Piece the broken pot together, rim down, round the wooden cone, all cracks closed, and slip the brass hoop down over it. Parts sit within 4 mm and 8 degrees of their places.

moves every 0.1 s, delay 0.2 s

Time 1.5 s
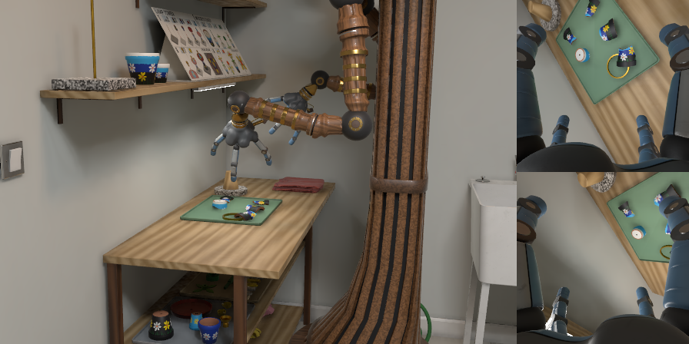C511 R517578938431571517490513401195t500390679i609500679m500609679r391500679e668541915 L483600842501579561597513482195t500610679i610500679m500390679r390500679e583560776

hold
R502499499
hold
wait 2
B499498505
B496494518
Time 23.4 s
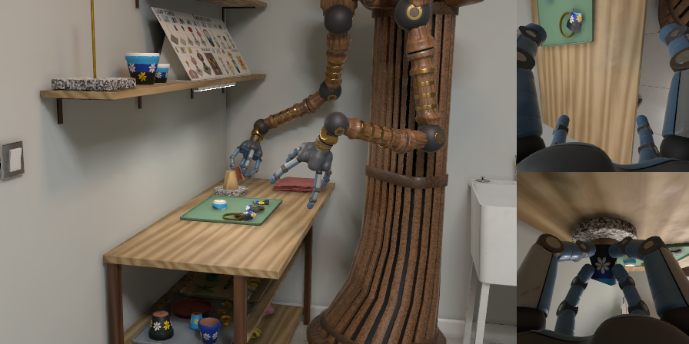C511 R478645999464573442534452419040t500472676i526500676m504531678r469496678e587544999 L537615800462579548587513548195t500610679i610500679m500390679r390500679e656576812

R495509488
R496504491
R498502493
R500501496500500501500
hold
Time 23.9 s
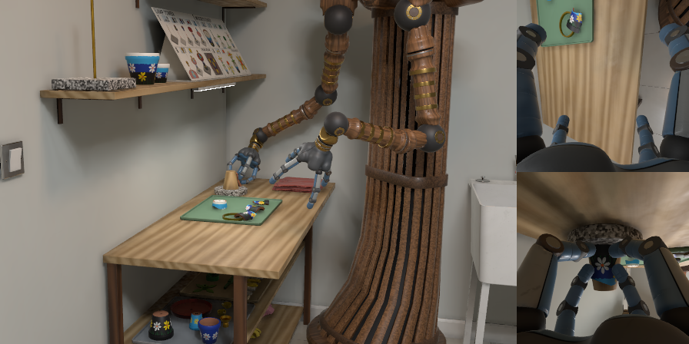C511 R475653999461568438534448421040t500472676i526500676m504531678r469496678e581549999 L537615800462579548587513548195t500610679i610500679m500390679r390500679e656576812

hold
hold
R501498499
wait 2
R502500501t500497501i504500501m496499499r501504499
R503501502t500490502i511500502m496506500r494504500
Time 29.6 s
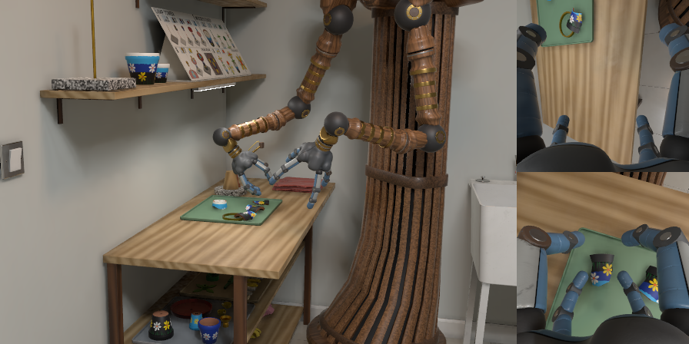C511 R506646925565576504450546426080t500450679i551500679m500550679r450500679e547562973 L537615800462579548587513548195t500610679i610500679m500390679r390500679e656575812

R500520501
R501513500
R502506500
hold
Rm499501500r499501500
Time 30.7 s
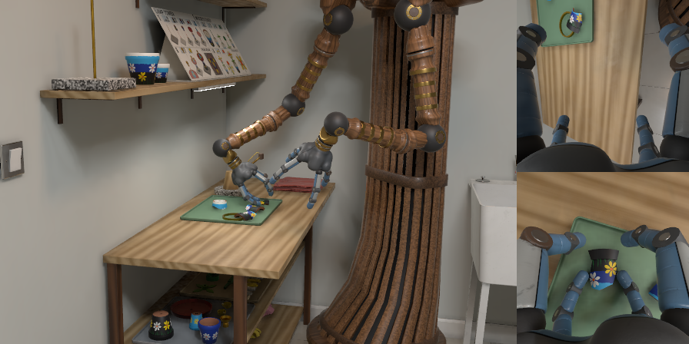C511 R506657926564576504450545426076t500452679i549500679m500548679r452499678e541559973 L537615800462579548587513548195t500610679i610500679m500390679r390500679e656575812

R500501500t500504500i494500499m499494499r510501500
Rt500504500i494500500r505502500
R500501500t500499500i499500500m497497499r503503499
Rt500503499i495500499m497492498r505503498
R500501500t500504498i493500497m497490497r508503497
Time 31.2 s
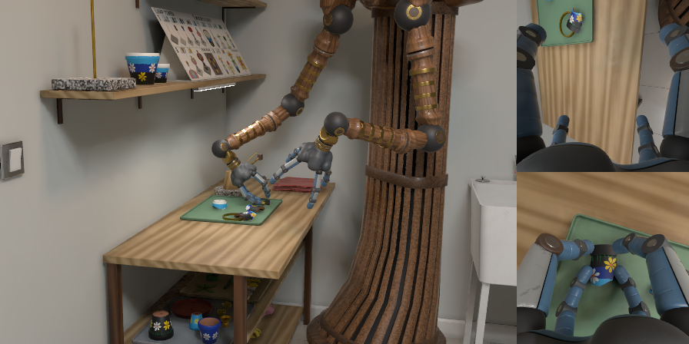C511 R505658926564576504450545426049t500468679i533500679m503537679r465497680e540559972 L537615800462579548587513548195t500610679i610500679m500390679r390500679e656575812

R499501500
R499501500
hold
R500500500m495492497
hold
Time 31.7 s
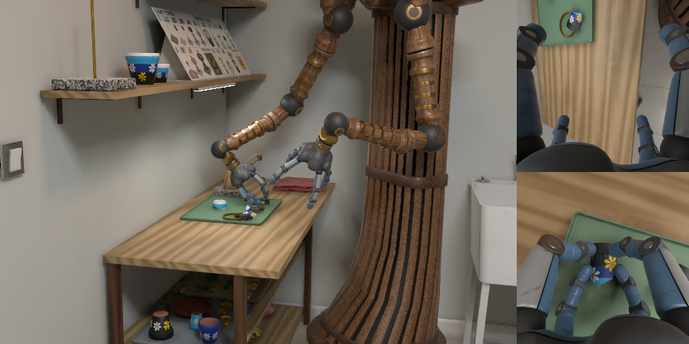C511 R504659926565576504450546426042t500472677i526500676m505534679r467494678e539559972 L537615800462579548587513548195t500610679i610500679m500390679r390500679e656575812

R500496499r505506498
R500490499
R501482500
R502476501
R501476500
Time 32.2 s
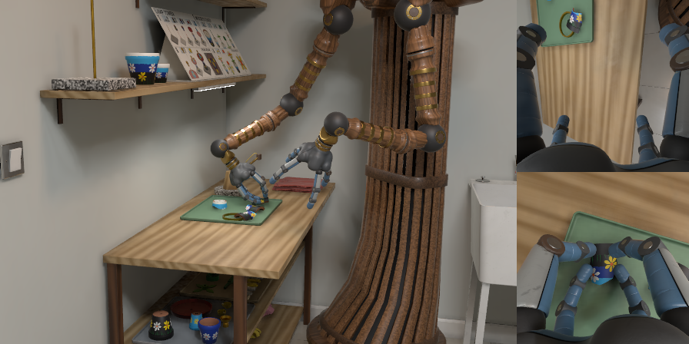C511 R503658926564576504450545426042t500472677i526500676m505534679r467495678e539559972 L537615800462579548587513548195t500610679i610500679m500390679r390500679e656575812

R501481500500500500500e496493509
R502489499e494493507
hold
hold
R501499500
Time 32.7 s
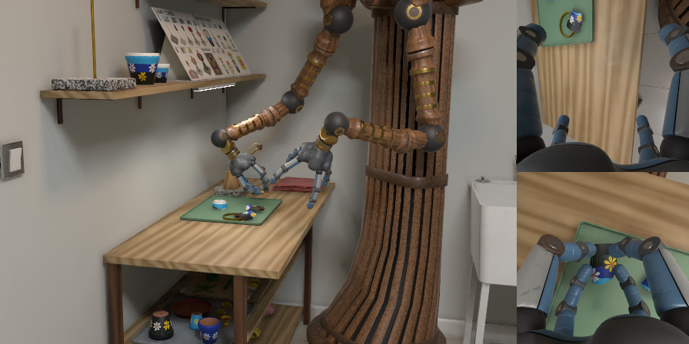C511 R503647926564577504450545426041t500472677i526500676m505533679r467495678e540556978 L537615800462579548587513548195t500610679i610500679m500390679r390500679e657575812

hold
hold
hold
R502498499
hold
hold
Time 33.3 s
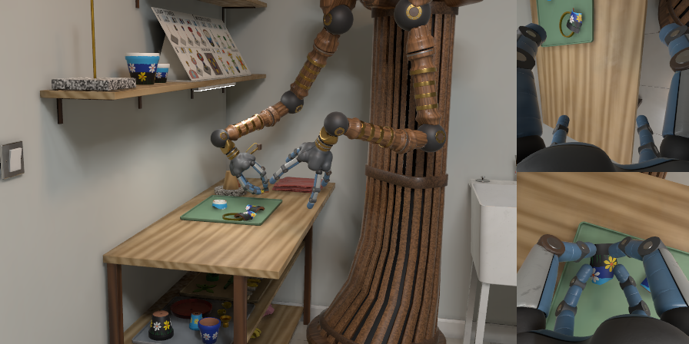C511 R503646926564577504450545426041t500472677i526500676m505533679r467495678e540556978 L537615800462579548587513548195t500610679i610500679m500390679r390500679e657575812

R501499500
hold
R500498501501501503500
R499497502502503509500
R497496505503505517500e520496524
R496494507504508523500e526490535
R496493508504511526500e535491535
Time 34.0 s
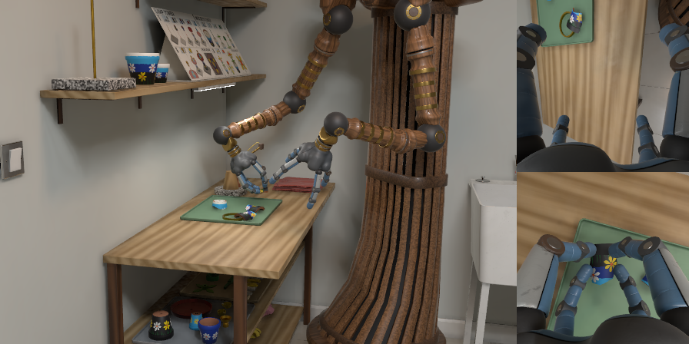C511 R502646926556583503443542429041t500472677i526500676m505533679r467495678e543556980 L537615800462579548587513548195t500610679i610500679m500390679r390500679e657575812

R495494508503512528500
R494494508502512528500
R493494508501513527500
R492495509501514527500
R492495509500515526500e546497511
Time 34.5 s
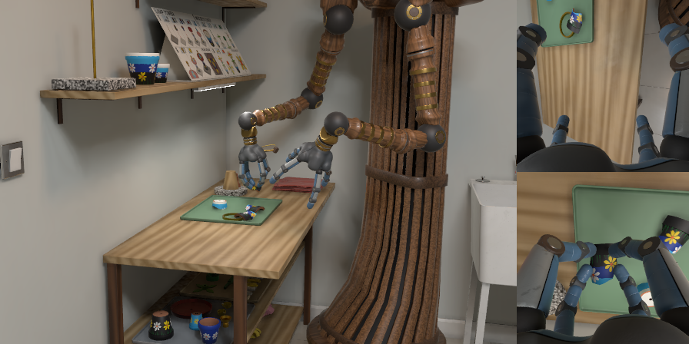C511 R497644931509600502416509446041t500472677i526500676m505533679r467495678e564553997 L537615800462579548587513548195t500610679i610500679m500390679r390500679e656575812

R491496510498516526500e546497506
R490496511497517526500
R489496512496517525500
R488497513494518524500
R486497514493520522500
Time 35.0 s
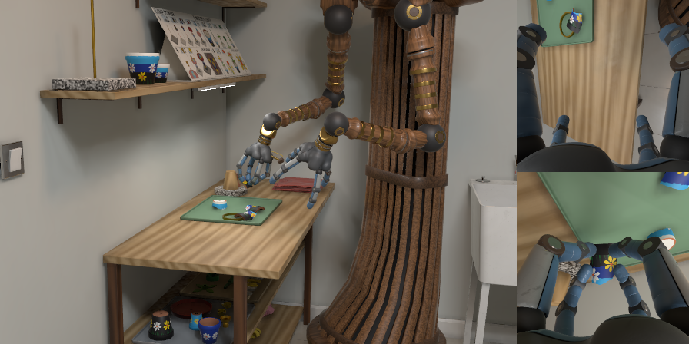C511 R489641937461592505410463475041t500473677i526500676m505533679r467495678e590552999 L537615800462579548587513548195t500610679i610500679m500390679r390500679e656575812

R483498516492522519500e535513470
R480499518491524515500e524517465
R477499519490526511500e513521460
R476500519492527505500e501526451
R478500518494526498500e487527448
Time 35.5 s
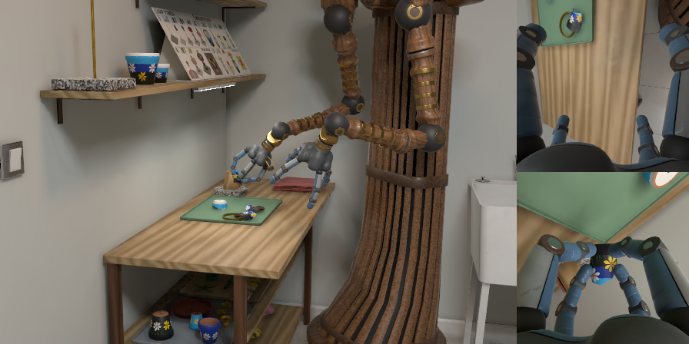C511 R479639946435575515427434518041t500473677i526500676m505533679r467495678e611558986 L537615800462579548587513548195t500610679i610500679m500390679r390500679e656575812

R480500516496525494500e474526451
R481501514498524491500
R483502512500523489500
R486502510502521488500
R488502509504519487500
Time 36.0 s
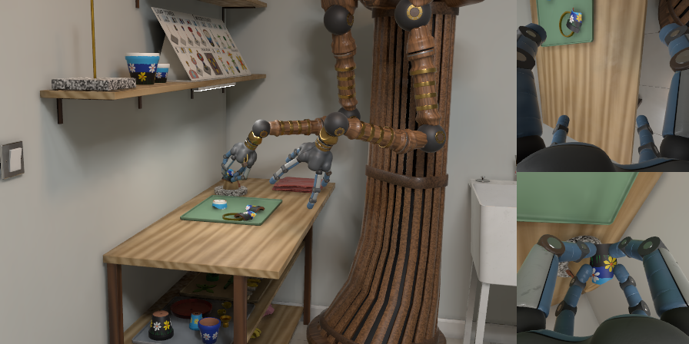C511 R467639956453581536442441556041t500473677i525500676m505533679r467495678e603572960 L537615800462579548587513548195t500610679i610500679m500390679r390500679e656576812

R489502508504518487500
R491503506505518487500
R492504504506517486500
R491503504507516486500
R491503504508516486500e439484459
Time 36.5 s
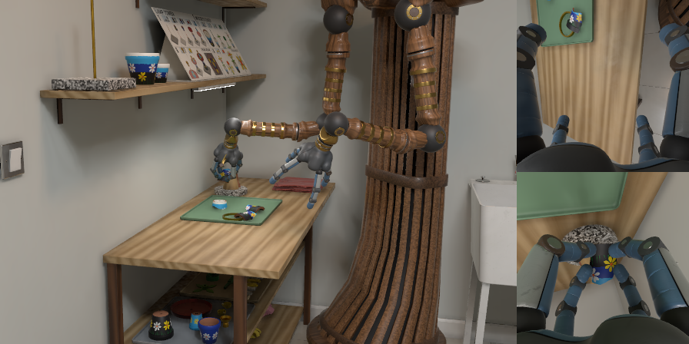C511 R461640961487584552452449571041t500473677i525500676m505533679r467495678e577577932 L537615800462579548587513548195t500610679i610500679m500390679r390500679e656575812

R491503504509515486500
R492503504509514487500
R493503501508512488500
R496502500506508491500
R499500499503503495500
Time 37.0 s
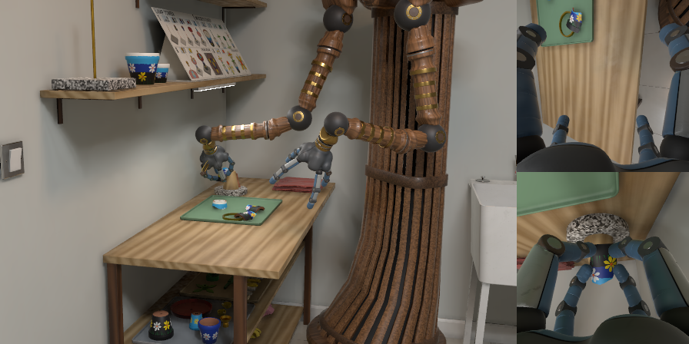C511 R456641965524574563461448576041t500473677i525500676m505533679r467495678e544568912 L537615799462579548587513548195t500610679i610500679m500390679r390500679e657575812

hold
hold
hold
hold
hold
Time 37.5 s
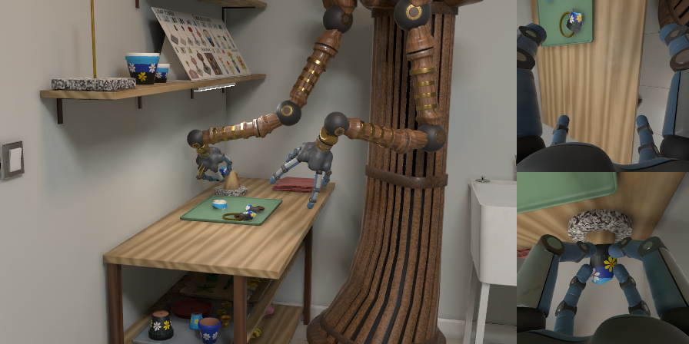C511 R455641966532569565461447575041t500473677i525500676m505533679r467495678e533563910 L537615800462579548587513548195t500610679i610500679m500390679r390500679e657575812

R501501499
hold
hold
hold
R502507502500500501500
R504515505
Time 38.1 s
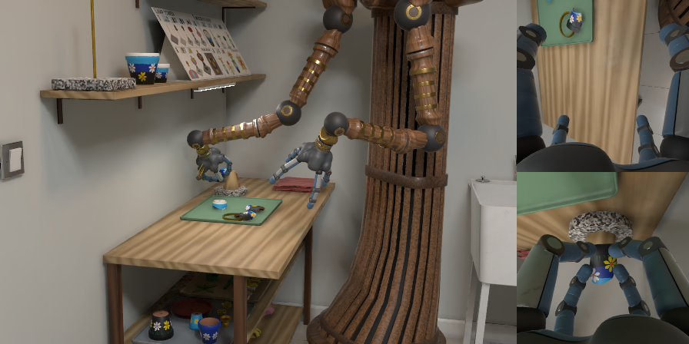C511 R455642965532569565461447575041t500473677i525500676m505533679r467495678e532563910 L537615800462579548587513548195t500610679i610500679m500390679r390500679e657575812

R506518508500500502500
R506518510
R507514511
R507508510
R506504508
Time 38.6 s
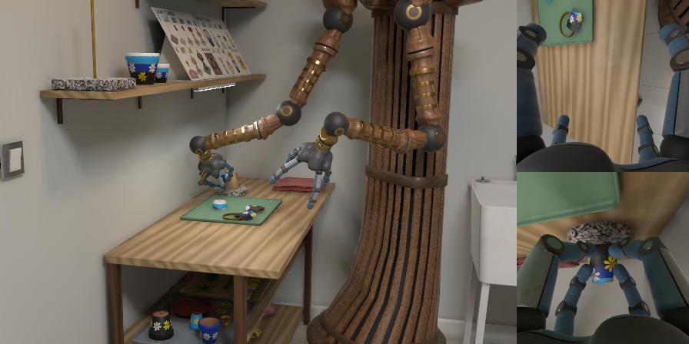C511 R457650969530570565462446575041t500473677i525500676m505533679r467495678e532563912 L537615800462579548587513548195t500610679i610500679m500390679r390500679e657575812

R504502507
R503500504
hold
R501499500501500500500
hold
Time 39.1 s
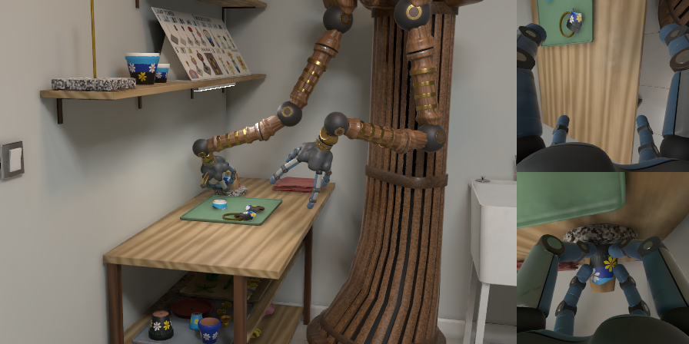C511 R459653973530570565462446575041t500473677i525500676m505533679r467495678e534564914 L537615800462579548587513548195t500610679i610500679m500390679r390500679e657575812

hold
hold
hold
R501498500
hold
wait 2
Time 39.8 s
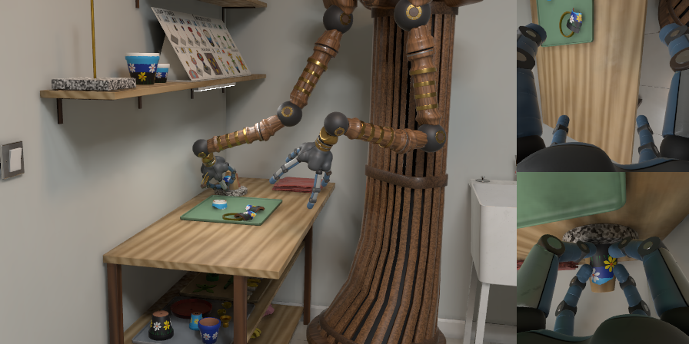C511 R459653973530569566462446575041t500473677i525500676m505533679r467495678e534564914 L537615800462579548587513548195t500610679i610500679m500390679r390500679e657575812

R501500499t500499500i502500500m496495497r504504498
R500501498t500492501i509500501m496502498r498504499
R499501498t500485502i517500502m496510500r490504500
R500501498t500484502i518500503m496512501r489504501
Rt500486502m497511501r490503501
R501502499t500486503i506500501m499505501
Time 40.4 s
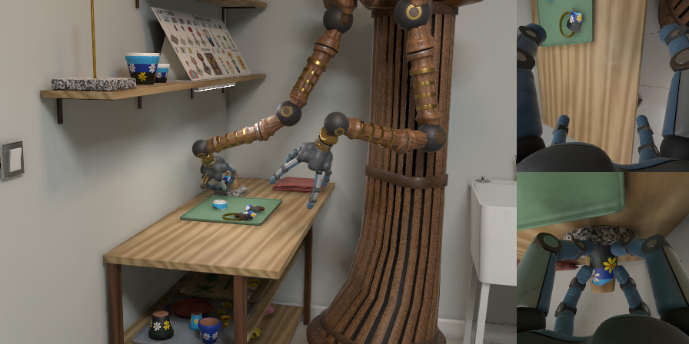C511 R459653972530569566462445575050t500467677i533500677m503536678r463497678e533564914 L537615800462579548587513548195t500610679i610500679m500390679r390500679e657575812

Rt500497500r498501500
hold
R501498499t500499500i503500500m500503500r497500500
R499493495t500492500i509500500m500509500r492500500
R497486492t500487500i514500500m500514500r486500500
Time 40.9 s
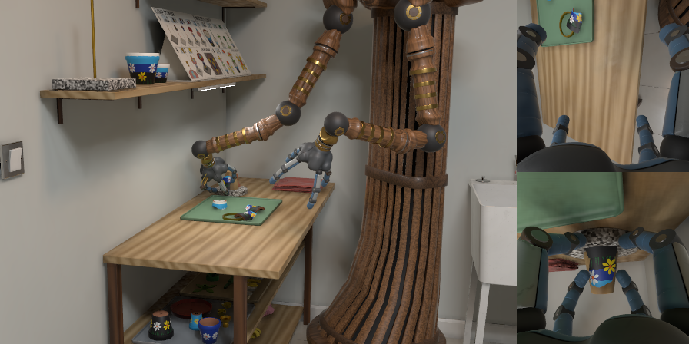C511 R458654972530569566462446575073t500453679i545500679m500546679r454500679e532563914 L537615800462579548587513548195t500610679i610500679m500390679r390500679e657575812

R496474491499499500500t500484500i517500500m500517500r483500500
R497465492498497498500t500483500i518500500m500518500r482500500
R501468498492491494500t500483500i518500499m500518499r482500499
R506478505487484489500t500485500i516500500m500515500r485500500
R509484509485480487500t500491500
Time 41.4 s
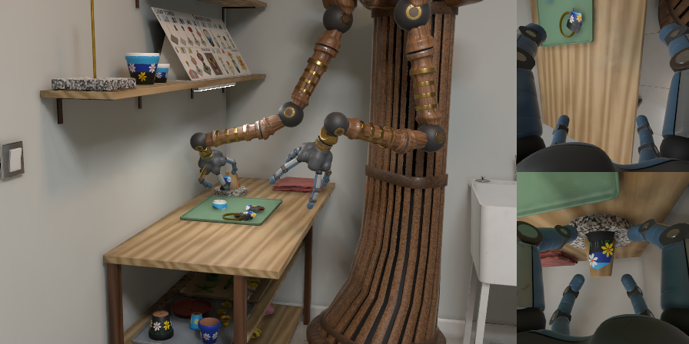C511 R456643968529570565460447575109t500435679i564500679m500564679r436500679e536565911 L537615800462579548587513548195t500610679i610500679m500390679r390500679e657575812

R509487510484479487500i505500500m500505500r495500500
R509490510484478487500
R508493510485477488500
R508494509485476489500
R507494510485475490500
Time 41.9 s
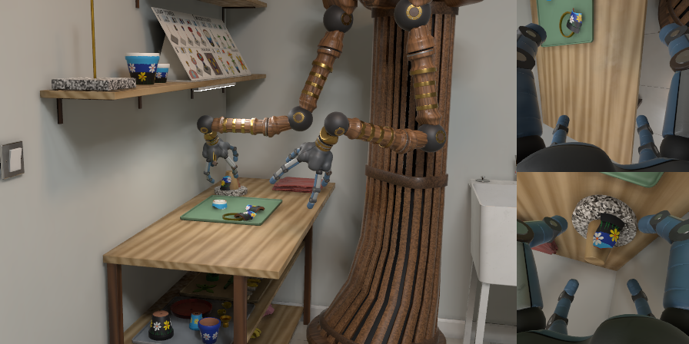C511 R460635971524582553424482563138t500421679i579500679m500579679r421500679e546570916 L537615800462579548587513548195t500610679i610500679m500390679r390500679e657575812

R506495510485475492500
R506495510486475493500
R506494510486474493500
R505494510486473494500
R505495510487473495500
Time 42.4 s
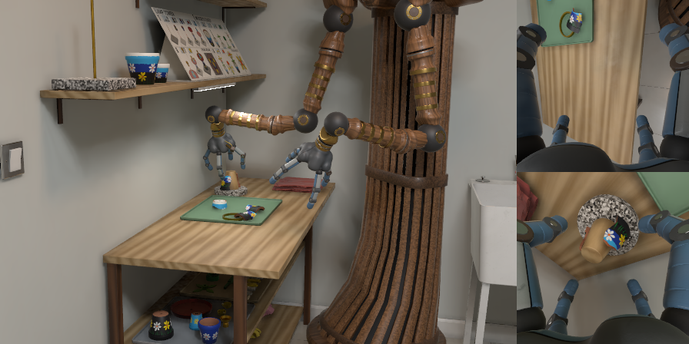C511 R463632976517591538402510520139t500421679i579500679m500579679r421500679e552572922 L537615800462579548587513548195t500610679i610500679m500390679r390500679e657575812

R505495511488473496500
R505496511488472497500
R505496510488472499500
R505497509489472500500
R505499510489472500500
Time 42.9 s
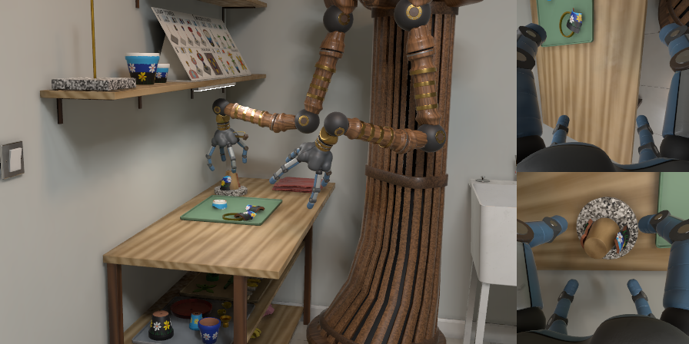C511 R465630981510597521409517463139t500421679i579500679m500579679r421500679e554573927 L537615800462579548587513548195t500610679i610500679m500390679r390500679e657575812

R505502510490471501500e498500504
R505506509491473503500
R504518506493480502500
R503531504496489501500
R501537501499495501500
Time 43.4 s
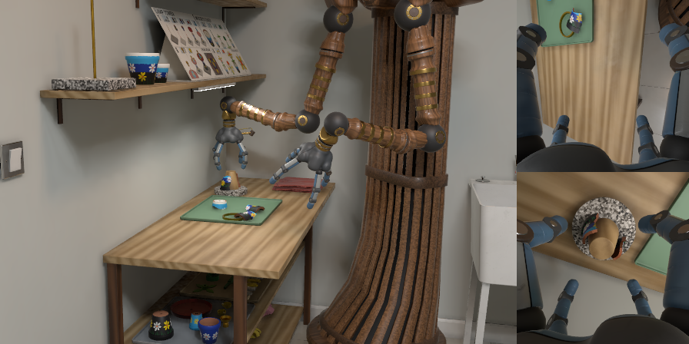C511 R467631986502600504443504418139t500421679i579500679m500579679r421500679e554574930 L537615800462579548587513548195t500610679i610500679m500390679r390500679e656575812

R502537500500499501500
R502530500
R501520500
R501509499
hold
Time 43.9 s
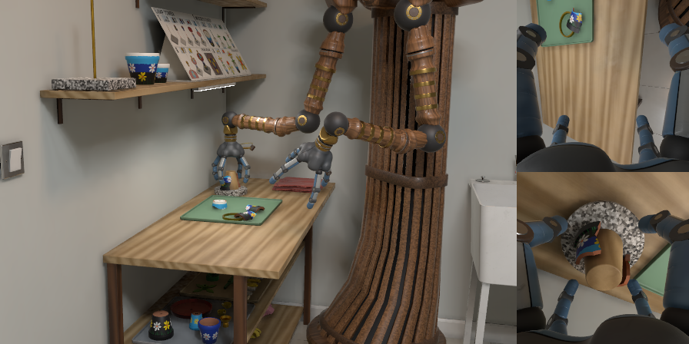C511 R467650987501600499452500412139t500421679i579500679m500579679r421500679e554574932 L537615800462579548587513548195t500610679i610500679m500390679r390500679e656575812

hold
R501499500
R501500500t500504500i497500500m500498500r503500500
R501503500t500509500i492500500m500492500r508500500
R501506499t500512500i488500500m500488500r512500500
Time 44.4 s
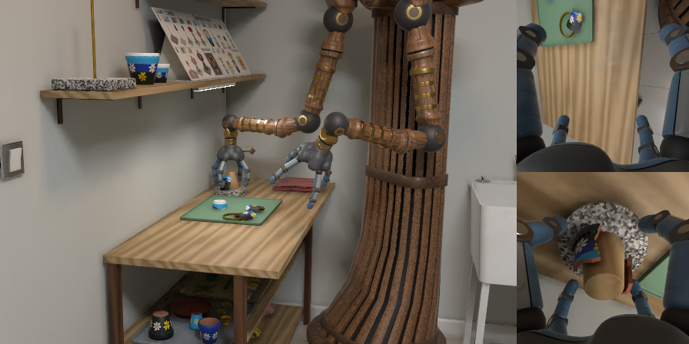C511 R467653987500600500452500412139t500421679i579500679m500579679r421500679e555574932 L537615800462579548587513548195t500610679i610500679m500390679r390500679e656575812

R501506499t500511500i488500500m500488500r512500500
R501505500t500511500i488500500m500488500r512500500
R501502500t500511500i488500500m500488500r512500500
Rt500512500i488500500m500488500r512500500
Rt500510500i489500500m500488500r511500500
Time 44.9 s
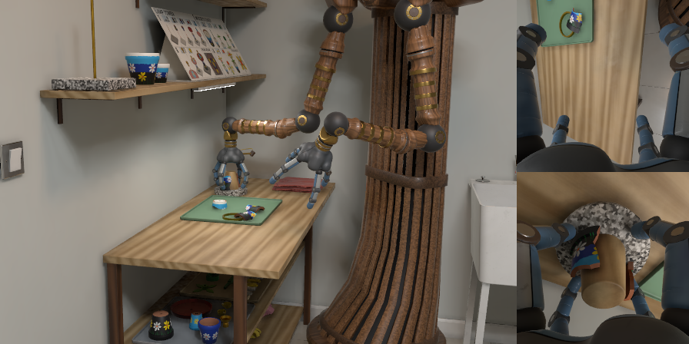C511 R467656987500600500452500413111t500436679i565500679m500566679r435500679e554574932 L537615800462579548587513548195t500610679i610500679m500390679r390500679e656575812

Rt500504499i495500499m500494499r505500499
Rt500506498i492500498m500491498r508500498
Rt500509497i489500497m500487496r511500497
Ri490500497
Rt500511498i491500498m500485497r509500498
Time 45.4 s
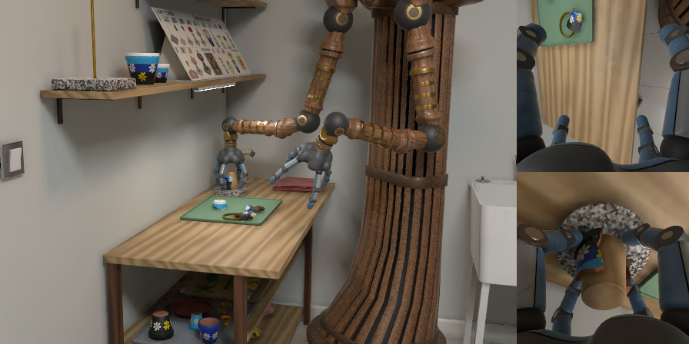C511 R467656987500600500452500413089t500446679i551500678m500555679r449500678e554574932 L537615800462579548587513548195t500610679i610500679m500390679r390500679e656575812

Ri495500499m500485497r505500499
R501499500501504500500
R501499500500509500500m500485496
R502499500500514500500i496500499m499486496r503499499
R501499499500519500500t500502500i507501503m498496500r492499503
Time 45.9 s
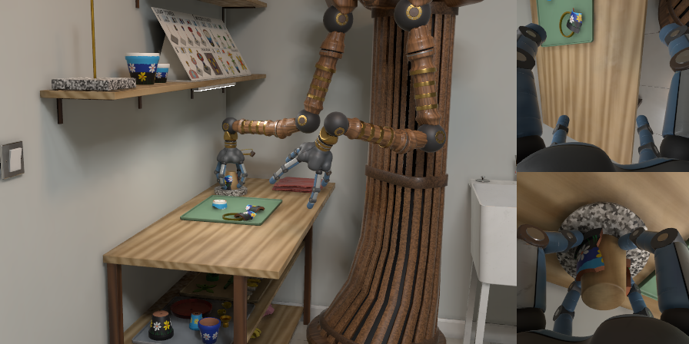C511 R467656987500600500451500413087t500447679i544500677m500554679r457500676e555574932 L537615800462579548587513548195t500610679i610500679m500390679r390500679e656575812

R501500499500523500500t500503500i508502503m496496500r491498503
R501500500500524500500i508502503m495495500r491498503
R501499500500524500500t500505499i502501500m496494499r497500500
R501499500500524500500t500506499m497493499r501500499
R501500500500524500500i499500499m498492499
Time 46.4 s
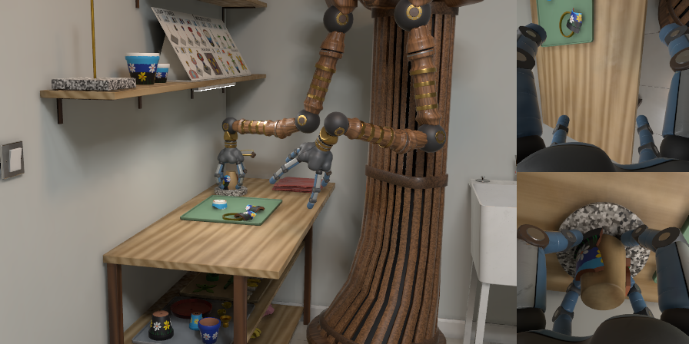C511 R467656987500600500422500437088t500447680i551500680m501555680r449500679e554573931 L537615800462579548587513548195t500610679i610500679m500390679r390500679e656575812

R501500500500524500500t500506499m498491499r501500500
R501499499501524500500t500507498m498490498
R501500500501524500500e496499495
R501500500500524500500t500508498m498489497
R501500500500524500500m498488497
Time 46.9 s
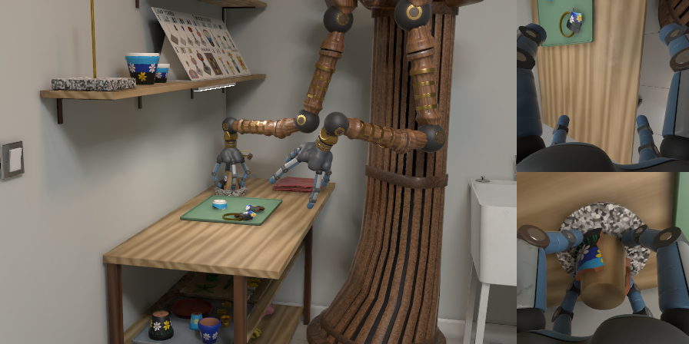C511 R467656987500600500402501480087t500447680i550500679m500554680r449500679e554573930 L537615800462579548587513548195t500610679i610500679m500390679r390500679e656575812

R501500501500524500500t500509498m498488497
R501500500500524500500m498487497
R501499499500522500500t500510498m498487497
R501499499500520500500m497486497
R501500501500516500500t500511497m496485496
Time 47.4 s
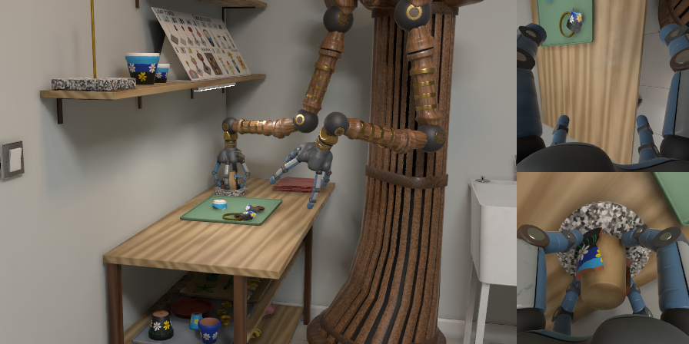C511 R467656987500600500403500526087t500447679i550500679m501554679r449500679e552573928 L537615800462579548587513548195t500610679i610500679m500390679r390500679e656575812

R501500501500511500500
R501500500500506500500t500511497m496484496
Rt500512497
Rm495483496
Rm494482495
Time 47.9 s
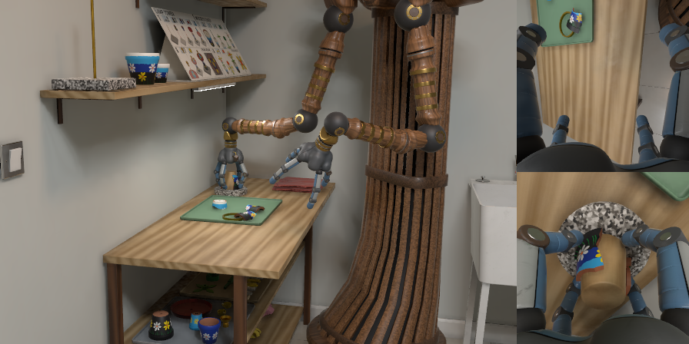C511 R467656987501600500413501550086t500448679i550500679m502554679r449500679e551573928 L537615800462579548587513548195t500610679i610500679m500390679r390500679e656575812

Rt500509497i503500500m494485496r497500500
Rt500502497i509500500m494491496r491500500
Rt500497498i512500500m494496497r488500500
Rt500496498m494498497
Rt500495499m497500498
Rt500495500m499502499
Rt500495502m500503500
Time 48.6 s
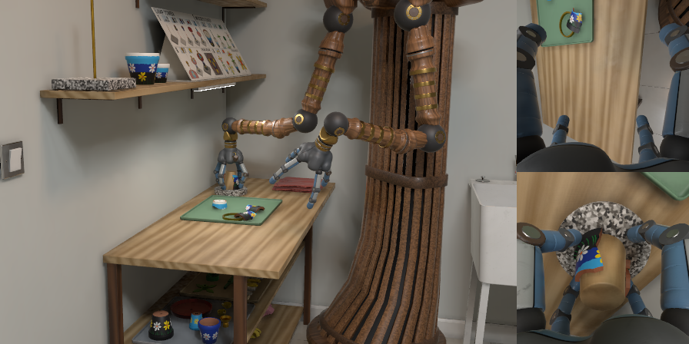C511 R467656987501600500413501550089t500445678i560501679m498554678r440500679e551573928 L537615800462579548587513548195t500610679i610500679m500390679r390500679e656575812

Rt500496502m501504501
Rm503506502
Rm504506502
hold
hold
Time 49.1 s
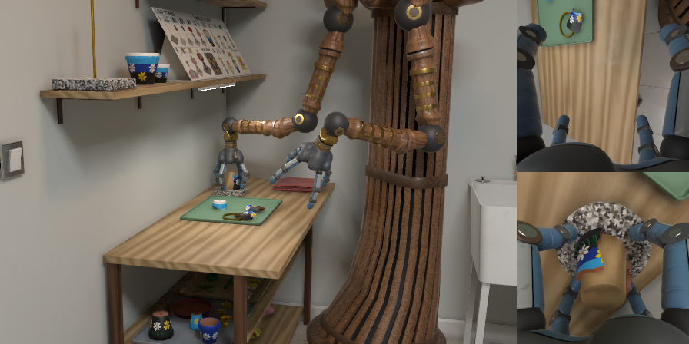C511 R467656987501600500413501550101t500437679i563501679m497559678r437500679e551573928 L537615800462579548587513548195t500610679i610500679m500390679r390500679e656575812

R501490499t500505500i495499500m500495500r505500500
R501481499m500495500
R501470500t500505500i495500500m500495500r505500500
R502460499500501501500t500505500i495500500m500496500r505500500
R504456490500503504500t500506498i492500498m500491498r509500498
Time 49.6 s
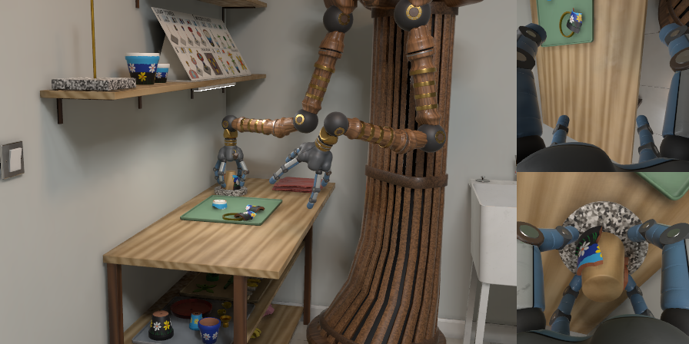C511 R467652987500600500413500550099t500441679i560500679m500559679r440500679e552573928 L537615800462579548587513548195t500610679i610500679m500390679r390500679e656575812

R506458480499505507500t500502500i498500500m500498500r502500500
R508470473498506509500
R509483469497507510500i502500501r498500501
R509491467496508511500
R509496463495509512500e557501528
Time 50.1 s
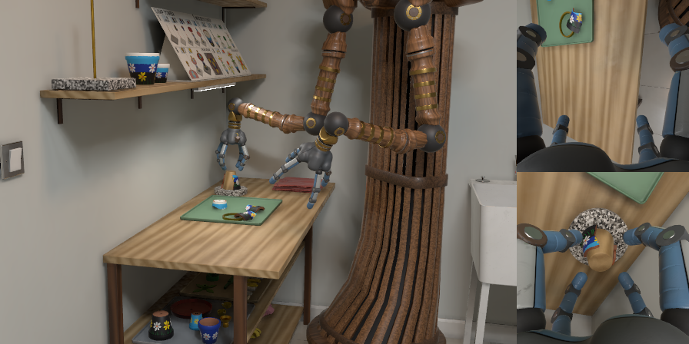C511 R468632979490600500418492556088t500446679i554500678m500554679r446500679e566576930 L537615800462579548587513548195t500610679i610500679m500390679r390500679e656575812

R511500457494510513500e558497525
R513502449492512514500
R514503441490513514500
R515503438488513513500
R515502437487513512500
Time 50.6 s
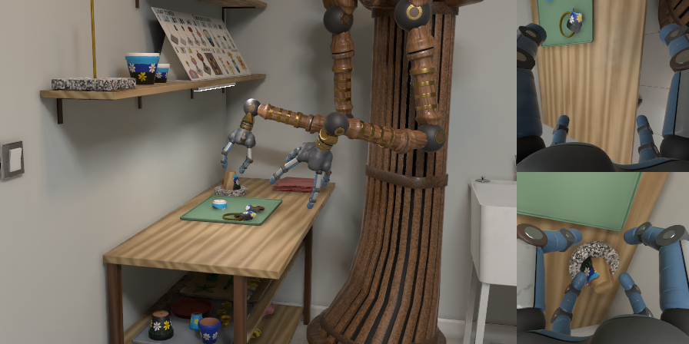C511 R472629956467595497434479572090t500445679i555500679m500555679r445500679e598576944 L537615800462579548587513548195t500610679i610500679m500390679r390500679e656575812

R515503437486512511500
R514504437485512508500
R514505437484511506500
R514506437484510504500
R514508439484510501500e508498492
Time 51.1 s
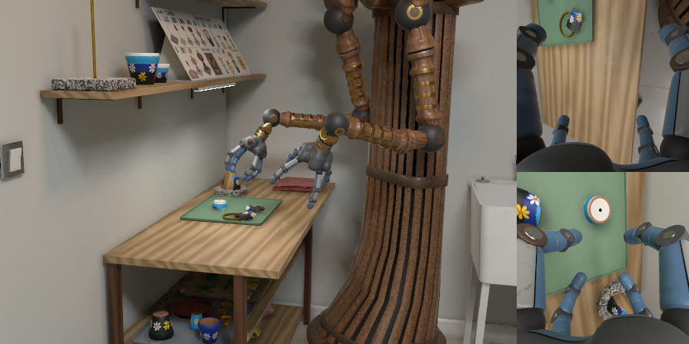C511 R479631921447584488458487590090t500445679i555500679m500555679r445500679e618571947 L537615800462579548587513548195t500610679i610500679m500390679r390500679e656575812

R513509439483510499500e503500491
R512511439483509497500e499502488
R512512442483508495500e495503487
R511512447484507494500e493504489
R509511456487506494500
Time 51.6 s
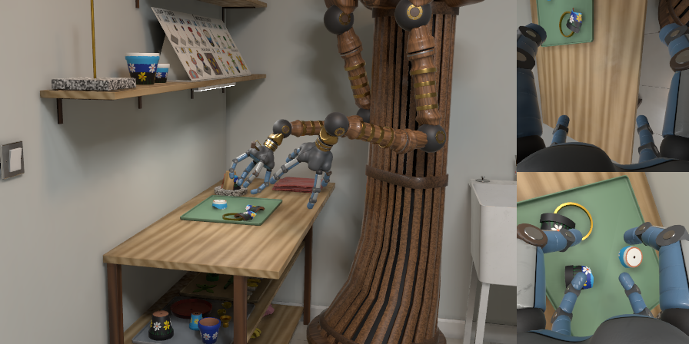C511 R485635885443578474478516596090t500445679i555500679m500555679r445500679e622570941 L537615799462579548587513548195t500610679i610500679m500390679r390500679e656575812

R507508469491504495500
R505505481494502497500
R503503492496500498500
hold
R501499501
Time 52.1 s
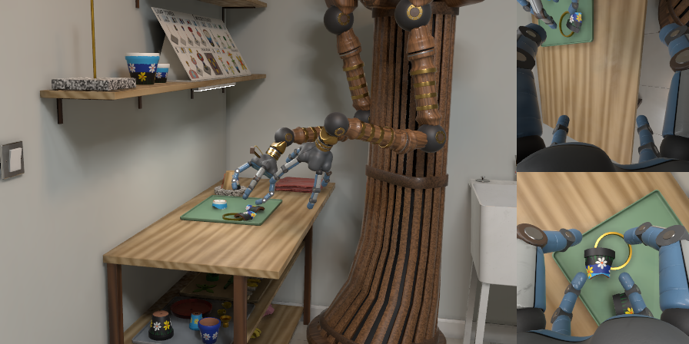C511 R489640863447576464491537592090t500445679i555500679m500555679r445500679e618572936 L537615799462579548587513548195t500610679i610500679m500390679r390500679e656575812

hold
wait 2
R500500501
R500500502
hold
hold
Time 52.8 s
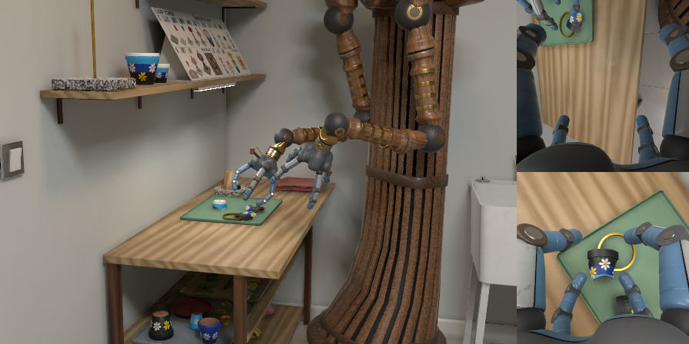C511 R489641863448576462491539592090t500445679i555500679m500555679r445500679e618572936 L537615799462579548587513548195t500610679i610500679m500390679r390500679e656575812

R501501501
R501508500501500501500
R500517500502500502500
R500523500
R501524500501500501500
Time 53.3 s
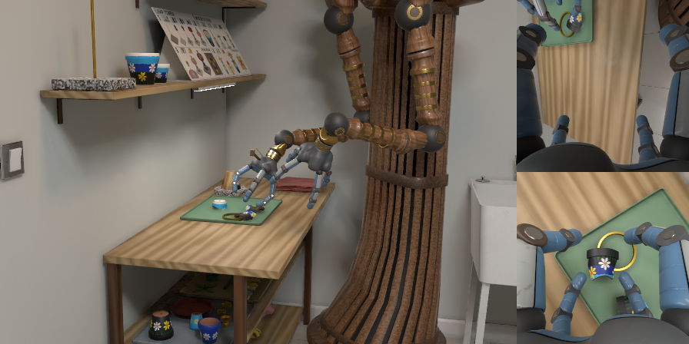C511 R489642863447576463490538592090t500445679i555500679m500555679r445500679e618572936 L537615799462579548587513548195t500610679i610500679m500390679r390500679e656575812

R501520501
R501513501
R501506501
hold
hold
